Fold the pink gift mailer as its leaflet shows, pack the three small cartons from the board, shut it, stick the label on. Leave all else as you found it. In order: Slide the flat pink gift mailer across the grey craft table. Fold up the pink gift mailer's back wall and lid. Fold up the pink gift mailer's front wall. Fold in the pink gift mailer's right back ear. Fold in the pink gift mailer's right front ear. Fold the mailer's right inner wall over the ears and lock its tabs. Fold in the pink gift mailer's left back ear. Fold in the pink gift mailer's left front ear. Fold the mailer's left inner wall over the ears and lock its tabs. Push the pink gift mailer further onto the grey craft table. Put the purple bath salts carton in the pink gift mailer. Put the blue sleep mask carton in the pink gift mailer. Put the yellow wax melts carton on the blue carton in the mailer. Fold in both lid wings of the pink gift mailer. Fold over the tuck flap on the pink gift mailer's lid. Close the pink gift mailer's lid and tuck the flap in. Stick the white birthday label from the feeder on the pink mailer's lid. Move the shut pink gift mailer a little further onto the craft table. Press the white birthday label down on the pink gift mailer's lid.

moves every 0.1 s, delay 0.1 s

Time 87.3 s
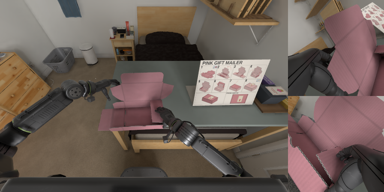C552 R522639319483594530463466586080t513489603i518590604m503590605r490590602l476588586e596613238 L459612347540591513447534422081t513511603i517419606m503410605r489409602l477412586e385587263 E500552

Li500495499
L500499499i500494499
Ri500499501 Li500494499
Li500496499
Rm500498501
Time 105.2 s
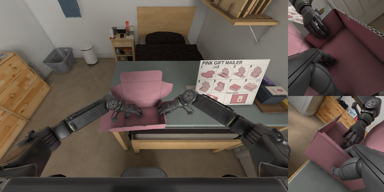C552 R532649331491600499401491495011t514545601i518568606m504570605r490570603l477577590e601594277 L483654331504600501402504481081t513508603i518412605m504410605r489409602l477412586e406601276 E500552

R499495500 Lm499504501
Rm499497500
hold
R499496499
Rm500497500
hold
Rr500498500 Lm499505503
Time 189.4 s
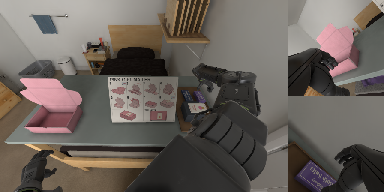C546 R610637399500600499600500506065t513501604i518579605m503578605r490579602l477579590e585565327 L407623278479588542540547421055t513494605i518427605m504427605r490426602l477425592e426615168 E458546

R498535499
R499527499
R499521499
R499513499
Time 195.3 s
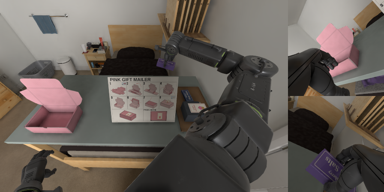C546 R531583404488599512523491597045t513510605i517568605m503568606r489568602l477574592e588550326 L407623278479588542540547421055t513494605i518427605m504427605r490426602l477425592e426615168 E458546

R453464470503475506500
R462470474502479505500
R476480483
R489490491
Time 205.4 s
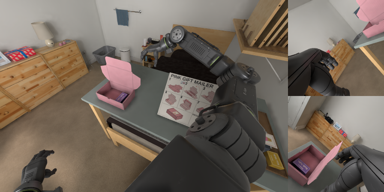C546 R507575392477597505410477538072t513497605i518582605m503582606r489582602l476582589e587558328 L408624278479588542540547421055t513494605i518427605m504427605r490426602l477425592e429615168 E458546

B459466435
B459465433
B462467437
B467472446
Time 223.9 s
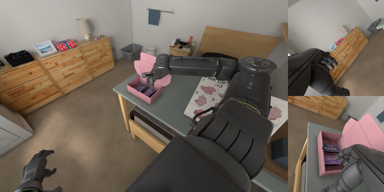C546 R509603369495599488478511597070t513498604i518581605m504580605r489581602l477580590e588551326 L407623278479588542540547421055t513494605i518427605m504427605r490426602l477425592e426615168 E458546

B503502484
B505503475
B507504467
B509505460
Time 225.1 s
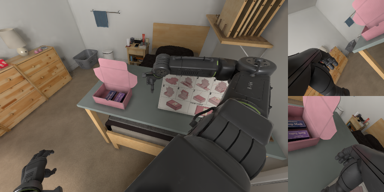C546 R508603369495599488478511597070t513498604i518581605m504580605r489581602l477580590e585551328 L407623278479588542540547421055t513494605i518427605m504427605r490426602l477425592e429615166 E458546

B518510418
B518510417
B518510417
B518510418
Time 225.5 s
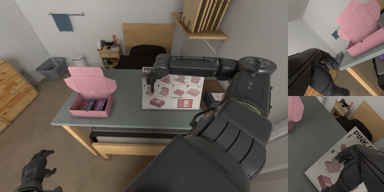C546 R509603369495599488478511597070t513498604i518581605m504580605r489581602l477580590e585551328 L407623278479588542540547421055t513494605i518427605m504427605r490426602l477425592e429615165 E458546

B517509421
B516509424
B516509427
B515508431
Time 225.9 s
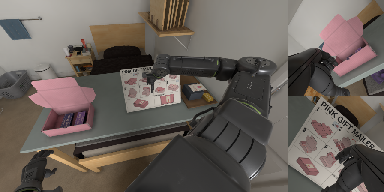C546 R509603369495599488478511597070t513498604i518581605m504580605r489581602l477580590e586551328 L407623278479588542540547421055t513494605i518427605m504427605r490426602l477425592e429615166 E458546

B514508437
B512507443
B511506450
B509505457
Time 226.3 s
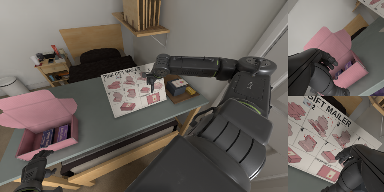C546 R509603369495599488478511597070t513498604i518581605m504580605r489581602l477580590e586550327 L407623278479588542540547421055t513494605i518427605m504427605r490426602l477425592e428615166 E458546

B508505464
B506504472
B504503480
B502501489
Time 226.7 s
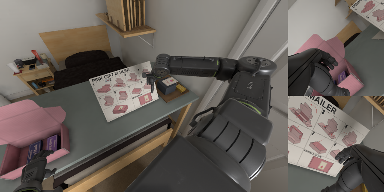C546 R509603369495599488478511597070t513498604i518581605m504580605r489581602l477580590e587550326 L407623278479588542540547421055t513494605i518427605m504427605r490426602l477425592e427615167 E458546

hold
hold
hold
hold
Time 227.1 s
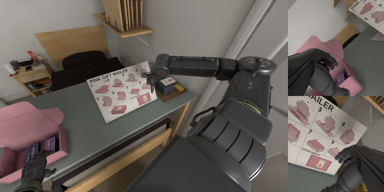C546 R508603369495599488478511597070t513498604i518581605m504580605r489581602l477580590e587550326 L407623278479588542540547421055t513494605i518427605m504427605r490426602l477425592e426615168 E458546

R511510512500507500500t500504500i500496500m500496500r500496500l500499501
R522520526501515500500t500511501i500494501m500498500
R533528536502521500500t500503500i500498500r500499500
R538530539502523500500t500508501i500496501m500498500r500499500
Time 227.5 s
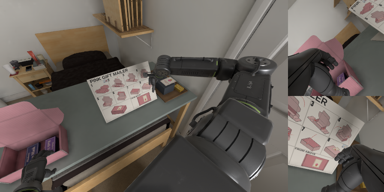C546 R512607374494599489487510599061t513504605i518577606m504578605r489578602l477579590e588550326 L407623278479588542540547421055t513494605i518427605m504427605r490426602l477425592e426615168 E458546

R542529539503523500500t500497500i500500499m500499500r500499500
R544528537503523500500
R547527535504524500500
R549525534504524500500i500501500
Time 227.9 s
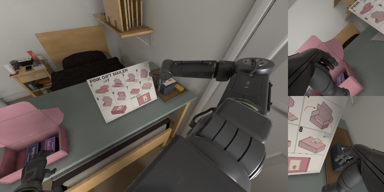C546 R525617387491599493512508599060t513503605i518576605m504577605r489577602l477579590e588551326 L407623278479588542540547421055t513494605i518427605m504427605r490426602l477425592e426615168 E458546

R552524532505524500500
R553522532505523500500
R555520531506523501500
R556518530506523501500
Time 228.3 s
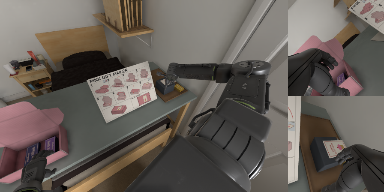C546 R542625399489599500538504592062t513502605i518577605m504577605r489577602l477579590e588553326 L407623278479588542540547421055t513494605i518427605m504427605r490426602l477425592e426615168 E458546

R556517529506524501500
R556516529506524501500
R556515529506524501500
R556514529506523501500
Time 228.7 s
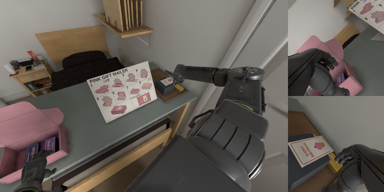C546 R560630409488599509561500580062t513502605i518577605m504577605r489577602l477579590e587559325 L407623278479588542540547421055t513494605i518427605m504427605r490426602l477425592e426615168 E458546

R552512526506521501500
R545510523505519501500
R531507515504513500500
hold
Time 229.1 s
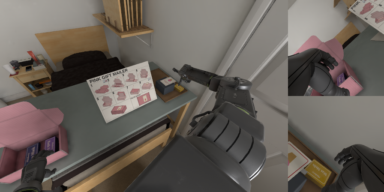C546 R576634419489598517577498563062t513502605i518577605m504577605r489577602l477579590e584570326 L407623278479588542540547421055t513494605i518427605m504427605r490426602l477425592e426615168 E458546

hold
hold
hold
hold
R497515504
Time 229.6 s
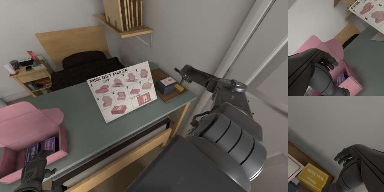C546 R579635420491598518580496560062t513502605i518577605m504577605r489577602l477579590e582573326 L407623278479588542540547421055t513494605i518427605m504427605r490426602l477425592e426615168 E458546

R493531509
R490542512
R490543511
R492536506
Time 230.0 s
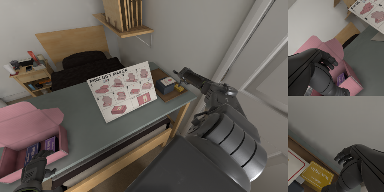C546 R578643423490598518580497560062t513502605i518577605m504577605r489577602l477579590e576580328 L407623278479588542540547421055t513494605i518427605m504427605r490426602l477425592e426615168 E458546

R495527502
R497516499
R499507499
hold
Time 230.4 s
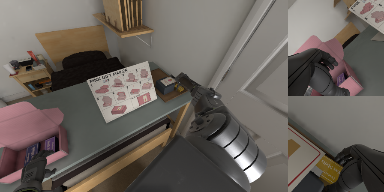C546 R576653424490598518580496561062t513502605i518577605m504577605r489577602l477579590e567586330 L407623278479588542540547421055t513494605i518427605m504427605r490426602l477425592e426615168 E458546

hold
hold
Rt500501500i500496500m500497500r500498500l500493501
Rt500503500i500494500m500495500r500496500l500491501
Rr500495500
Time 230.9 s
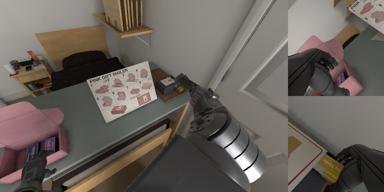C546 R576654424491598518580496560061t513502605i518576605m504577605r489577602l477577591e566587330 L407623278479588542540547421055t513494605i518427605m504427605r490426602l477425592e426615168 E458546

Rt500504500i500494500m500495500r500495500l500494500
Rt500503500i500495500m500495500r500495500l500494500
Rt500503500i500495500m500495500r500495500l500494500
Rt500503500i500495500m500495500r500495500l500494500
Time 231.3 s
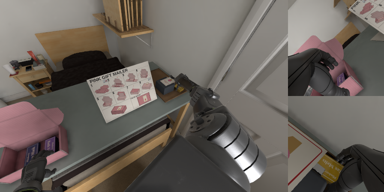C546 R576654424491598518580496560051t513506605i518569605m504570605r489571602l477567591e566587330 L407623278479588542540547421055t513494605i518427605m504427605r490426602l477425592e426615168 E458546

Rt500499500i500499500m500495500r500495500l500494500
Ri500501500m500495500r500495500l500494500
Rt500504500i500499500m500500499r500495500l500502500
Rt500510500i500496500
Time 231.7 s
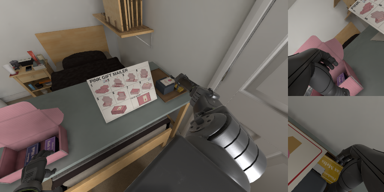C546 R576654424491598518580496560048t513505605i518567605m504565606r489565602l477559591e566587330 L407623278479588542540547421055t513494605i518427605m504427605r490426602l477425592e426615168 E458546

Rt500516499i500493499m500500499r500499500
Rt500513499m500497499r500497499
Rt500513499i500493499m500496500l500499500
Rt500512499
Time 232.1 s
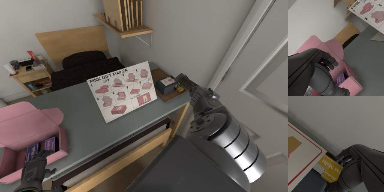C546 R576654424491598518580496560045t513508605i518566605m504566605r489565603l477563591e566587330 L407623278479588542540547421055t513494605i518427605m504427605r490426602l477425592e426615168 E458546

hold
Rt499512499
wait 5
R501496497
R508480490
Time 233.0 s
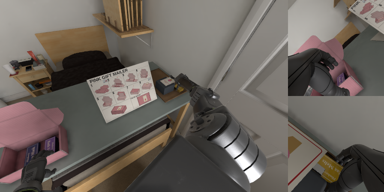C546 R576654424491598518580496560045t514507605i518565605m504565605r489564602l477562591e566587330 L407623278479588542540547421055t513494605i518427605m504427605r490426602l477425592e426615168 E458546

R514461483500499500500
R514445478500497500500
R507439477500493500500
R484449479498488500500
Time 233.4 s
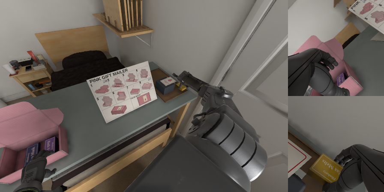C546 R580645421491598519579496561045t513507605i518565605m504565605r489564602l477562591e578580326 L407623278479588542540547421055t513494605i518427605m504427605r490426602l477425592e426615168 E458546

R461463480497482499500
R444475480496478499500
R438482479496476499500
R437485476497476499500
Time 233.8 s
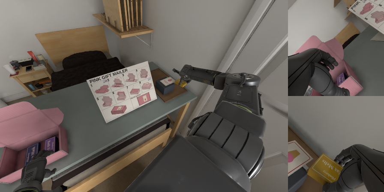C546 R568630414489598515566496575045t513507605i518565605m504565605r489564602l477562591e588560325 L407623278479588542540547421055t513494605i518427605m504427605r490426602l477425592e426615168 E458546

R437486473498476498500
R438486471499475498500
R438487470499475499500
R439488468500475499500
